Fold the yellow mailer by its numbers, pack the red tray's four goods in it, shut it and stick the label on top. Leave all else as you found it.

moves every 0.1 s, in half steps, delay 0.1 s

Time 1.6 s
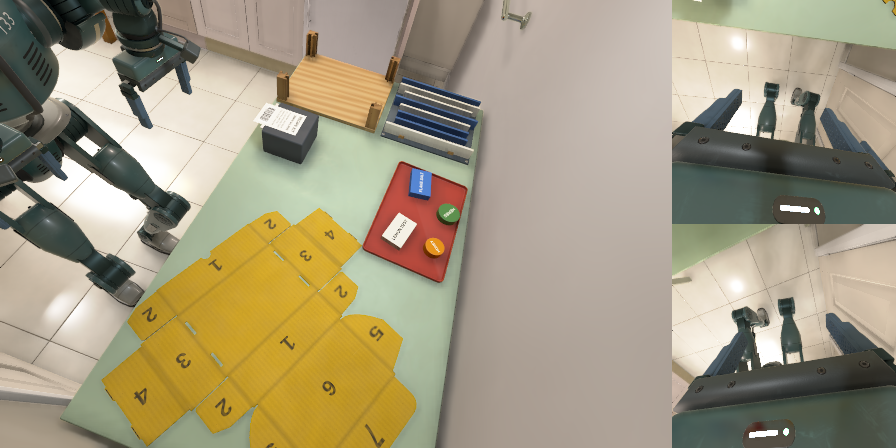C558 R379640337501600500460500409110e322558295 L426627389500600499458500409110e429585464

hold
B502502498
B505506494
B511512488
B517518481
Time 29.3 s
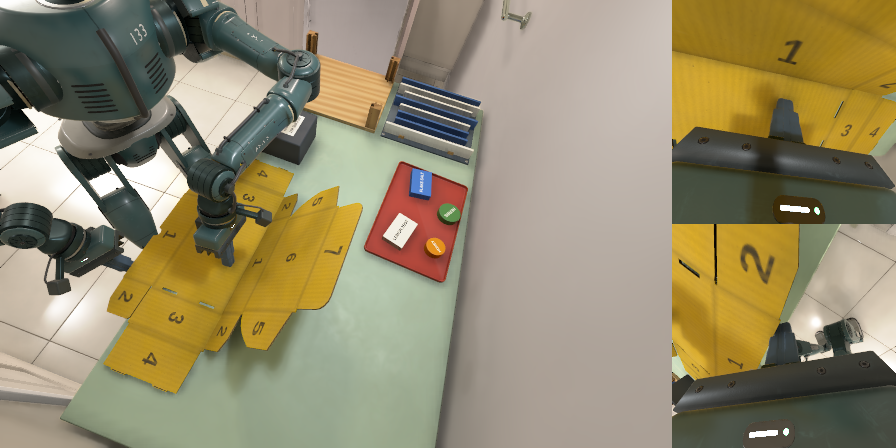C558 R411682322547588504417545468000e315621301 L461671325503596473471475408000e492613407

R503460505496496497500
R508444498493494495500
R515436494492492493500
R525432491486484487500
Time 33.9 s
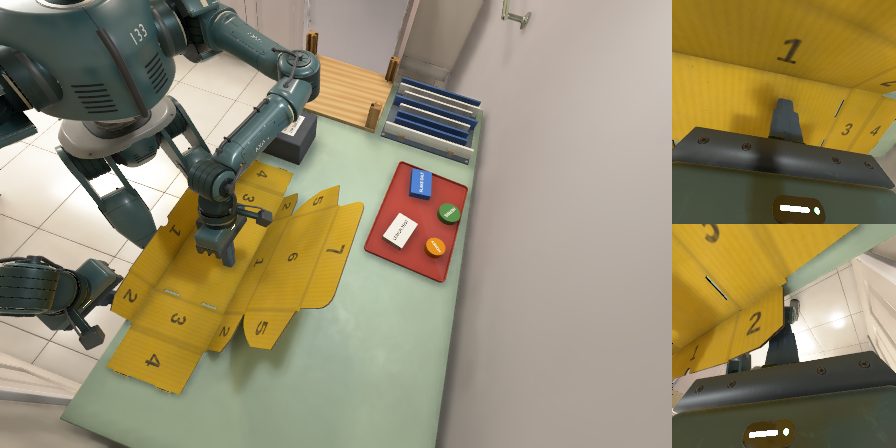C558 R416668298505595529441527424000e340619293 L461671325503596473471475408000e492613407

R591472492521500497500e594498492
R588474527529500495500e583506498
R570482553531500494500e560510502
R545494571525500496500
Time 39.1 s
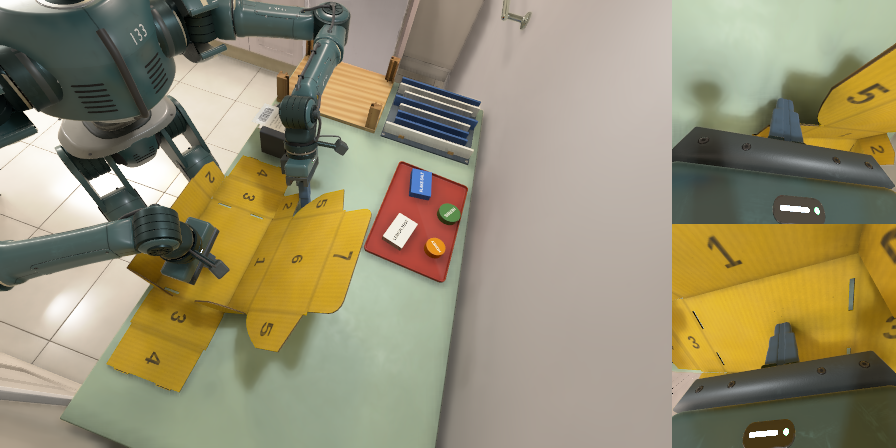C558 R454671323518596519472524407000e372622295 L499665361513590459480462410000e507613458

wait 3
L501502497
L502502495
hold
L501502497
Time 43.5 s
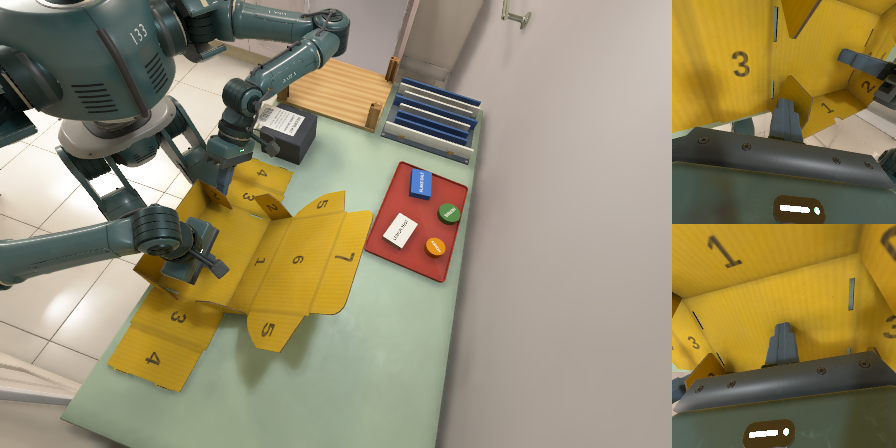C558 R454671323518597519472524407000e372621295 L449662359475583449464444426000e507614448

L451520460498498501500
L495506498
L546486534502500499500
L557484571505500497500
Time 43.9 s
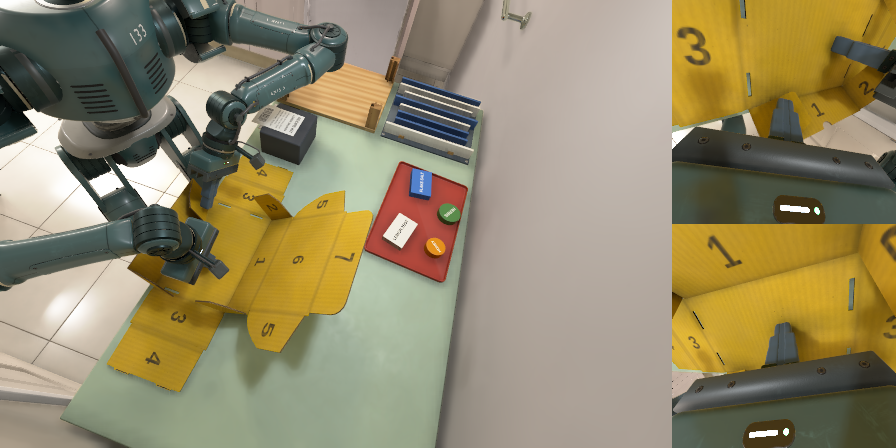C558 R454671323518596519472524407000e372621295 L448662358476583449464443426000e507615446

L534496584511500494500e503482585
L515504558e500488550
Le498494522
L501504502503500501500
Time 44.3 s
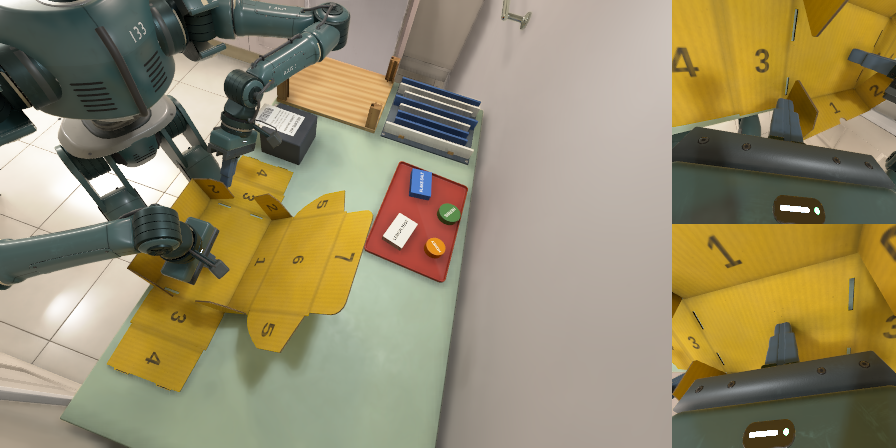C558 R454671323518597519472523407000e372621295 L452662370478585452463448424000e507613458

hold
hold
hold
hold
R499466498501500502532 L507472508512490489532
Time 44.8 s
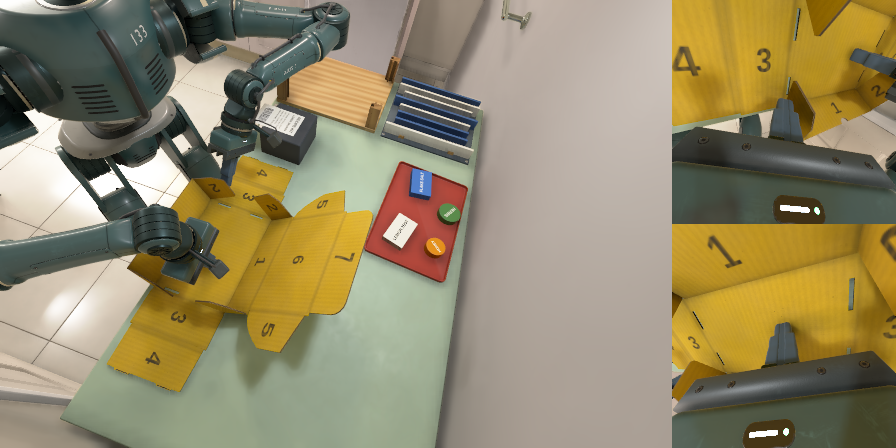C558 R454671323518596519472524407000e372622295 L452662370478586453463448423000e507613457

R498410496499500503500 L506442515524480480500
R501362493496498500500 L499424514527474474500
R499364485490494503500 L491430509529474473500
R510404442489492504500e518440508 L479450486530474475500
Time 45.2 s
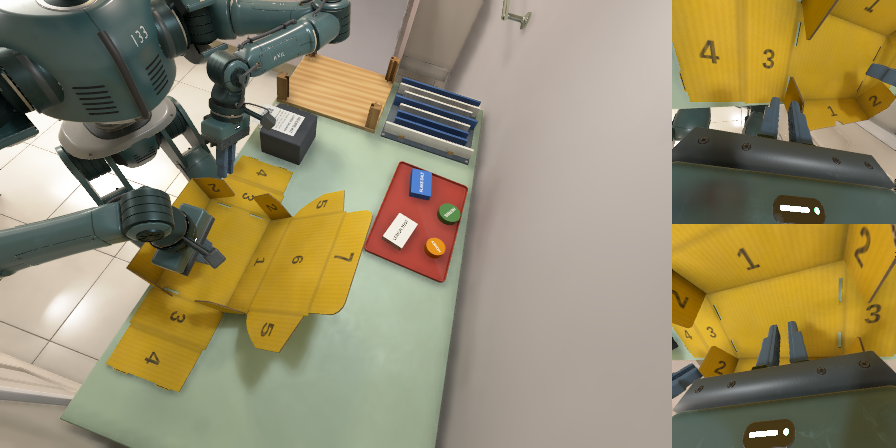C558 R454652322517597518473522406022e375611295 L453650372496594465469466412023e505598445

R523450399489490504500 L466476466530476475500
R529498377489492504500 L474518464526478477500
R528532389489492504500 L492552477521480480500
R526572434492494502500 L508566489512488489500e480510451
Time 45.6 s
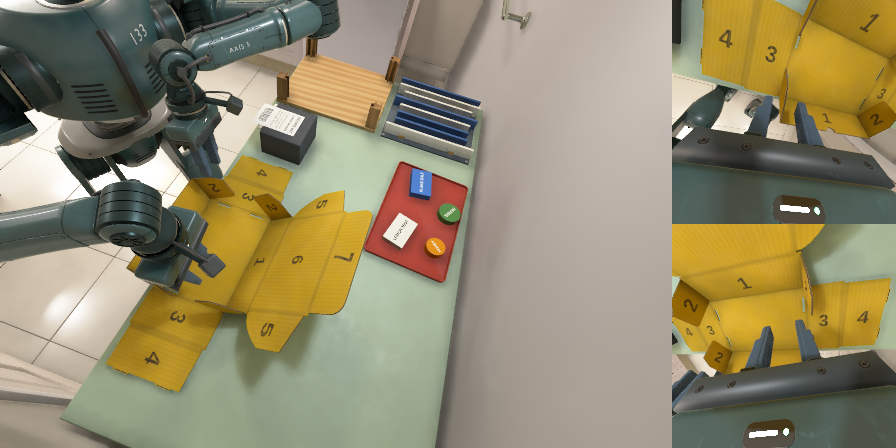C558 R458643302513599511478513403032e379607297 L448649367518597486481489402032e495589421

R520598478 L512562493e499522482
R510582501 L509542495
R505544504 L506524499
R501516502 L502508499
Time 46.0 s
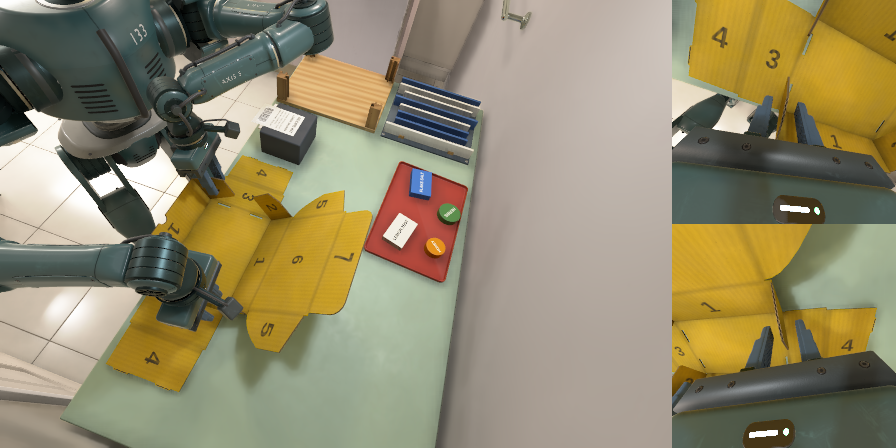C558 R461659297512599508480511403032e381613297 L450659365521597490484493402032e495593418

R500506500 L500502500
hold
hold
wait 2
L499500503
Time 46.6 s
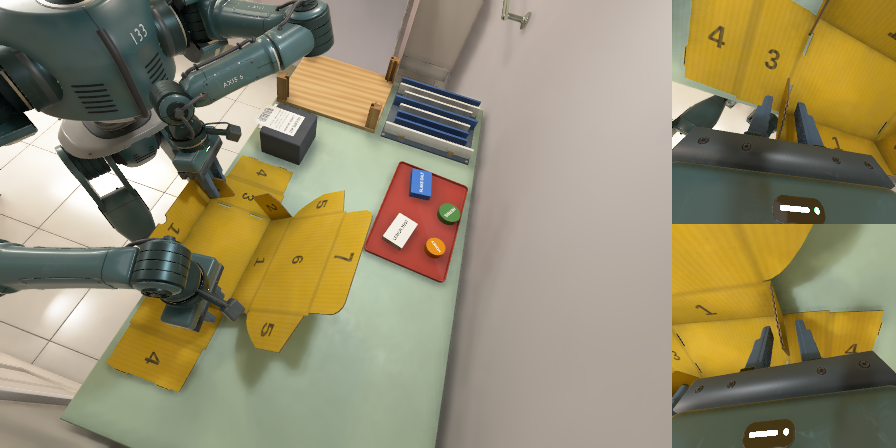C558 R461660297512599508480510403032e381614297 L450660365521597490484493402032e495593418

R499498503
hold
hold
hold
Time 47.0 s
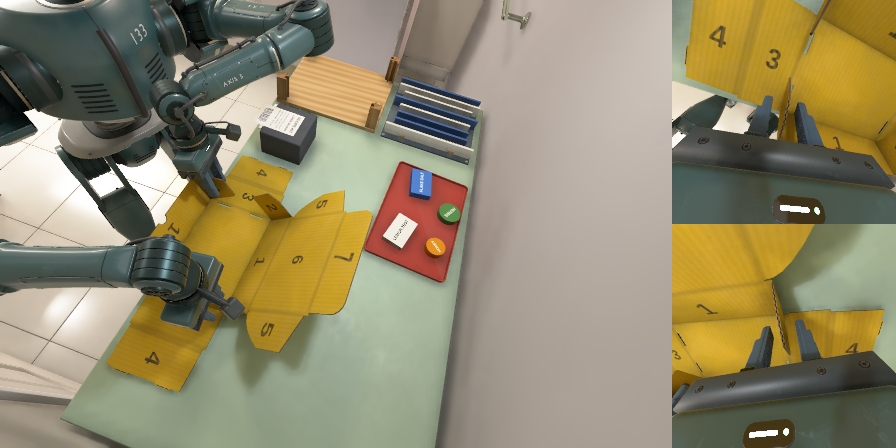C558 R461660297512599508480510403032e381613297 L450660366521597490484493402032e495593418

R499502498502498499468 L499500503500500500468
R499502498504496498500
hold
R500500500
hold
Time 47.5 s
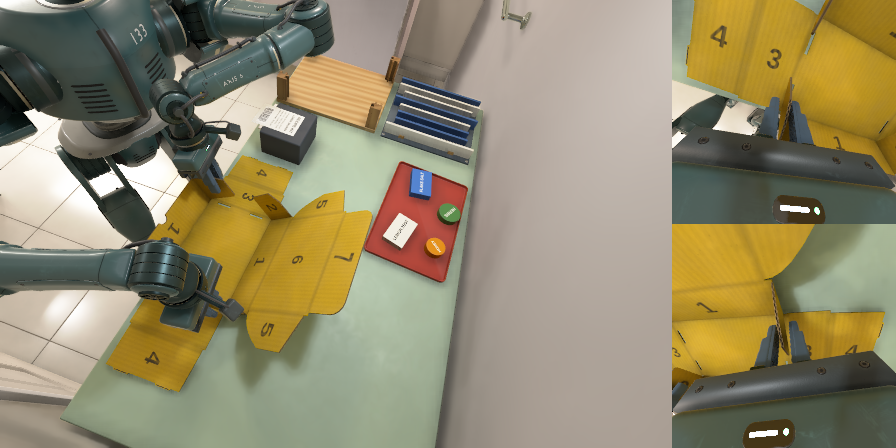C558 R461660297513599510482512402006e380614297 L450660366521597490484493402006e495593419

R500500500500500500500
hold
hold
R491502487493506488500 L512502489505508509500
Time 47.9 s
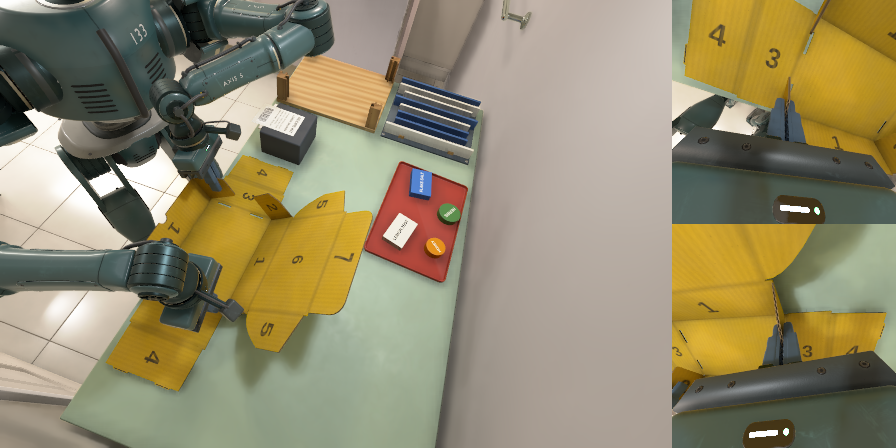C558 R461660297513599511481513403002e380614297 L450660366521597489484493402002e495593419

R483502477487512475500 L523504476509516516500
R478504471483516468500 L530506468511518521500
R479506473483516468500 L529508466510518519500
R479506473483516468500 L529508466510520519500
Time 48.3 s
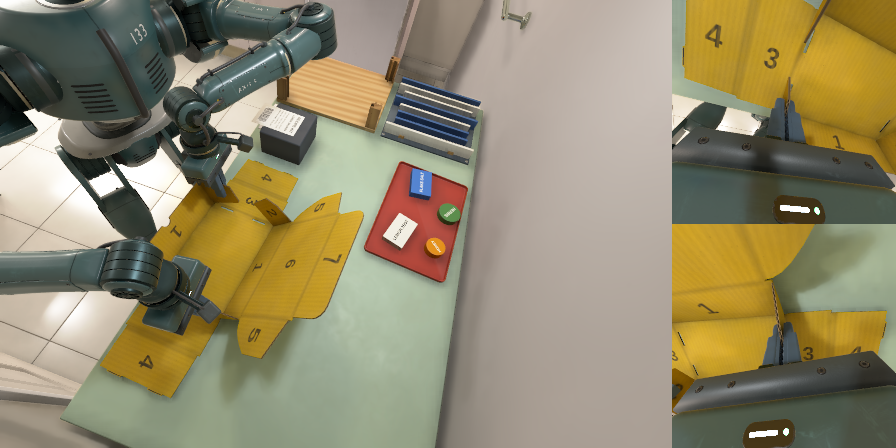C558 R458660293530595501474509404001e365617293 L454660361509599493475495403002e498598422

R480508472481516469500 L528508464512520518500
R481508474481516469500 L527508465512520518500
R481510474481518469500 L527508465512520518500
R482510476481518469500 L525508466512520518500
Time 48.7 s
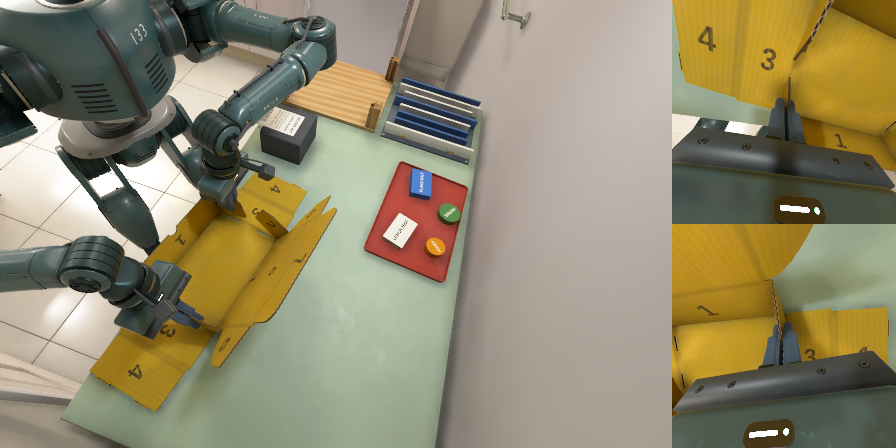C558 R453662288550585485465505407001e350620292 L460662353494600500462498408002e498604419

R484510475479520470500 L524508464511518517500
R484510475480520472500 L522506465508516511500
R488510477481518474500 L520504469505514504500
R491506484488512482500 L513502482502510499500
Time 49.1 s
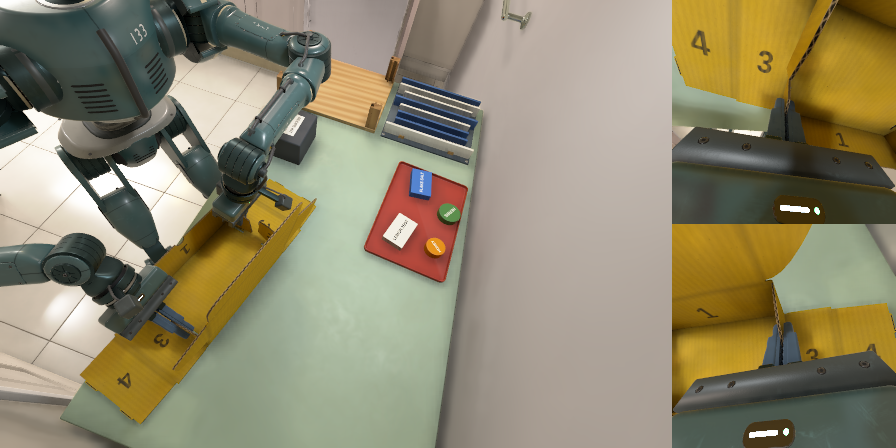C558 R450664284564570468454501411001e340624293 L465663345484598508451499413002e495608413

hold
hold
hold
L500502500502500499510
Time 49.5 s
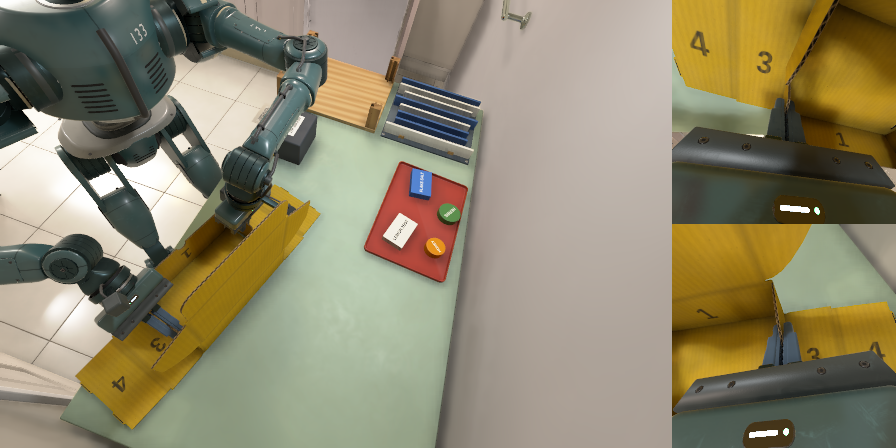C558 R449664283566566464451501413001e339625293 L466663344485599508449499414002e495608412

L500502500502500499509
L500500500
hold
hold
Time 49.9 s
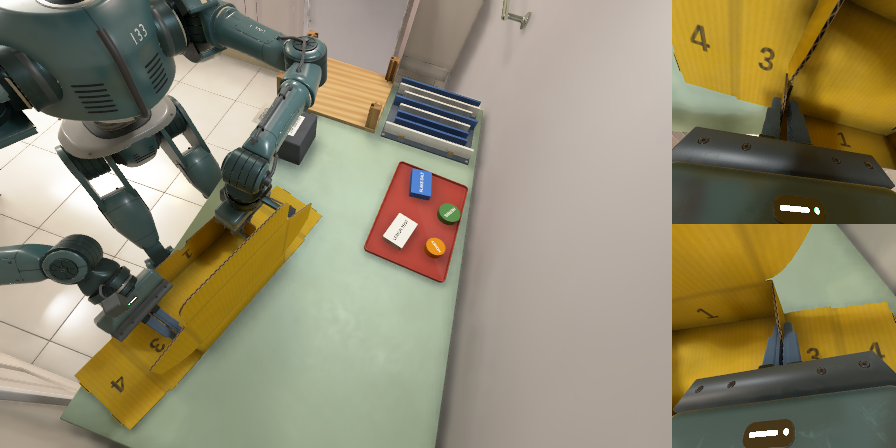C558 R449664283565566463450501413001e339625293 L466663344485598509449500414011e494608412

hold
L510454497498500501500e499468507
L523414501496500500500e502450517
L547416524485500497500
L570452553475498495500
